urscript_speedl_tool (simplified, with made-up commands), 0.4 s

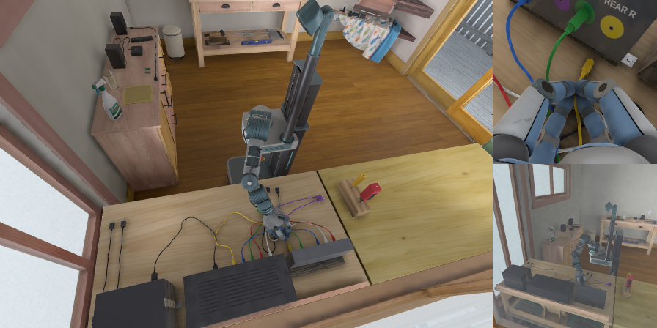R 248 1047 324, 54 71 -46, -84 50 -21, 3, tips 0 -10 160, 11 0 160, 0 12 160, -12 0 160. Base. Camera 1083, 5 82 57, 100 -7 0

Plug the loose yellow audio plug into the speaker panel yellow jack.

speedl(in_tool([0.037, -0.036, -0.091, 0.00, 0.00, 0.00]), a=5)
rq_move(255)
set_thumb([0.000, 0.018, -0.010])
set_index([-0.028, 0.000, -0.016])
set_middle([0.000, -0.026, -0.016])
set_ring([0.027, 0.000, -0.016])
set_base([0.000, 0.000, 0.000])
